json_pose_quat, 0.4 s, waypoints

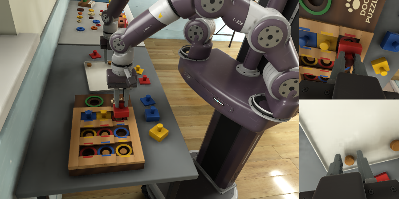R 287 -541 36, 0 2 -100, 95 -32 -1, 33. L 420 -119 105, 1 7 -100, -96 29 1, 20. Base. Camera 701 445 603, -46 -65 -60, -86 50 12
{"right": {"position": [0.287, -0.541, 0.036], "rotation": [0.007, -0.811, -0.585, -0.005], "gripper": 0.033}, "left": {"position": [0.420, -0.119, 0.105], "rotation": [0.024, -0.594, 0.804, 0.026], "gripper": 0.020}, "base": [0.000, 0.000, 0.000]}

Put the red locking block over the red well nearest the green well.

{"right": {"position": [0.280, -0.556, 0.035], "rotation": [0.005, -0.811, -0.585, -0.001]}, "left": {"position": [0.422, -0.124, 0.103], "rotation": [0.027, -0.584, 0.811, 0.023], "gripper": 0.010}}
